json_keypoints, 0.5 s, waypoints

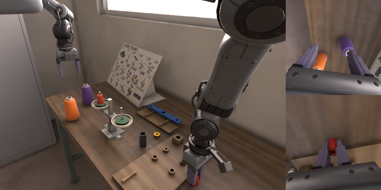R 369 -372 24, 0 0 -100, -100 -4 0, 20. L 243 360 184, -1 0 -100, 99 -13 0, 76. Base. Camera -9 -592 528, 54 70 -46, 80 -61 1
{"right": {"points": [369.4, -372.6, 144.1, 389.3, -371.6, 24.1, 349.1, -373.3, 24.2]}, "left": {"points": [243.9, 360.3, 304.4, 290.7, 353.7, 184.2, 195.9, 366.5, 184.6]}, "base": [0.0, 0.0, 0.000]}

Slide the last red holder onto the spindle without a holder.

{"right": {"points": [363.1, -330.3, 184.1, 373.5, -330.0, 64.2, 353.6, -330.8, 64.1]}, "left": {"points": [244.1, 360.1, 303.6, 291.0, 353.5, 183.3, 196.1, 366.3, 183.8]}}
